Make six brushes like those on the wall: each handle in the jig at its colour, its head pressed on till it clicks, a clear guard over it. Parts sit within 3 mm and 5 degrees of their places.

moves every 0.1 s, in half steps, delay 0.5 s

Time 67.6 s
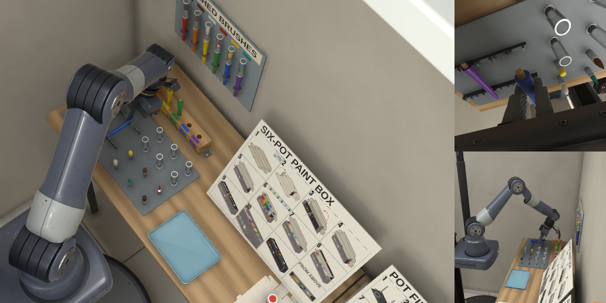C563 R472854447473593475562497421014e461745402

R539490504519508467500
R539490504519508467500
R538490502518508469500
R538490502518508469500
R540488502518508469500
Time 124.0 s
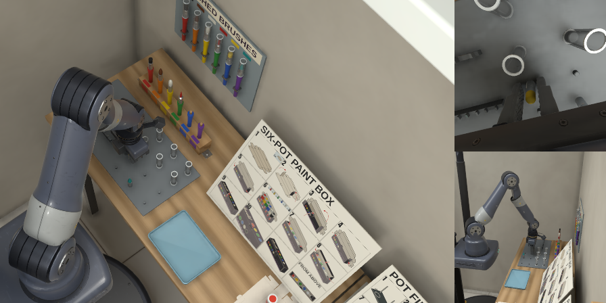C563 R472873429500600500565500424018e457738395

R501474498
R503450499
R507430503
R521418512
R537418521
R555434530
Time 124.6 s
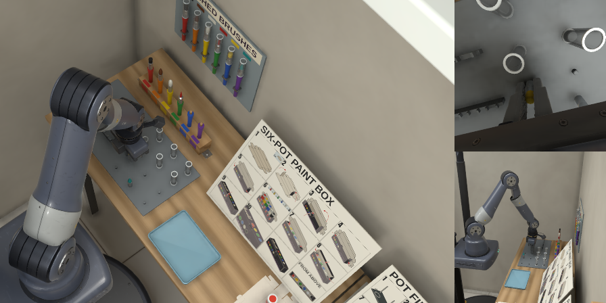C563 R472871429500600500565500424012e457738394

R569450539
R577460545
R577466545500500500500
R579468545
R577468545
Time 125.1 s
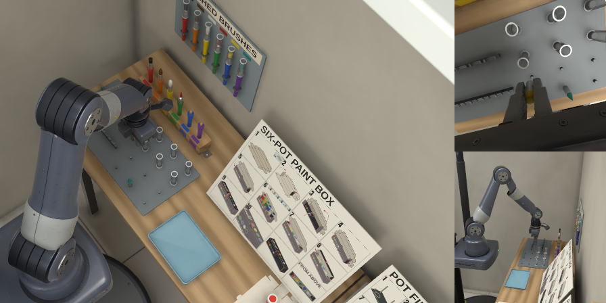C563 R478852433500600500565500424012e454730383

R570470542
R561474536
R543482523
R525488514
R513492505
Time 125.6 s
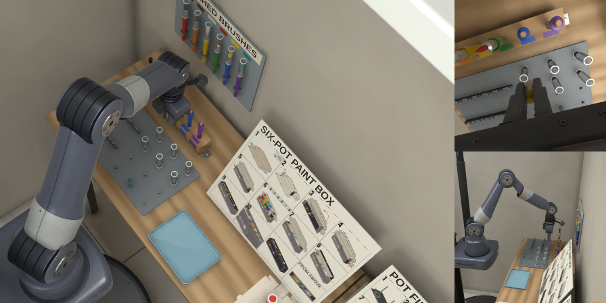C563 R499842446499600499565500424012e462734386

R506496502
R501498498
hold
hold
hold
